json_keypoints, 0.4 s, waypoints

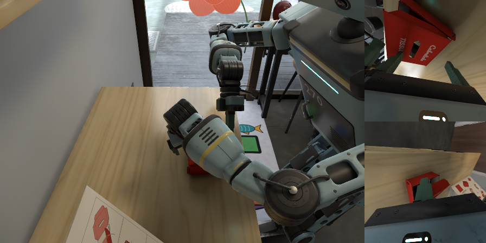R 367 -71 83, 15 62 -77, -11 79 61, 0. L 499 -50 80, -25 -36 -90, 95 7 -30, 108. Base. Camera 650 540 703, -15 -74 -65, -98 20 -1
{"right": {"points": [349.6, -145.2, 175.4, 368.5, -78.7, 76.7, 366.3, -63.0, 88.9]}, "left": {"points": [529.2, -6.2, 187.4, 560.0, -45.2, 60.8, 438.3, -54.8, 98.7]}, "base": [0.0, 0.0, 0.000]}

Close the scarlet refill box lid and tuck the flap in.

{"right": {"points": [348.9, -138.5, 172.5, 369.6, -71.3, 74.7, 367.1, -55.5, 87.2]}, "left": {"points": [544.8, -7.6, 171.4, 555.7, -53.2, 43.7, 440.1, -54.0, 98.2]}, "base": [0.1, -0.1, 0.000]}
